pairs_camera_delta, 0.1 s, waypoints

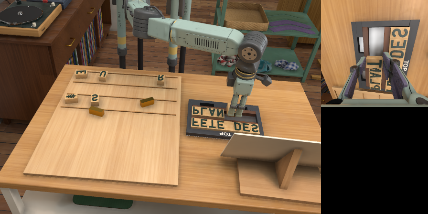R 253 -4 1053, -2 67 74, -12 74 -67, 44. Base. Camera 728, 3 -77 -64

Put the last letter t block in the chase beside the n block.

position x=-2 y=+9 z=+8 rotation rx=-0.3 ry=-0.6 rz=-0.5 grip=-7 | base forward=+0 left=+0 turn_left=+0.0
